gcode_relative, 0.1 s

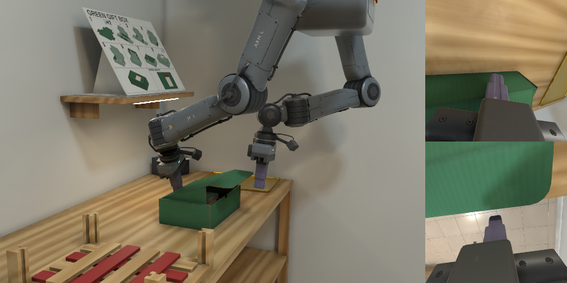R 196 -25 909, 8 11 -99, 1 -99 -11, 0. L 461 -13 867, 0 -42 -91, 0 -91 42, 0. Base. Camera -170 1205 1241, 38 -91 -16, -92 -39 1

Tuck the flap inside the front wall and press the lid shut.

T1 G91 G1 X0.0 Y-0.1 Z0.9 A-0.3 B0.4 C0.0 S0.0
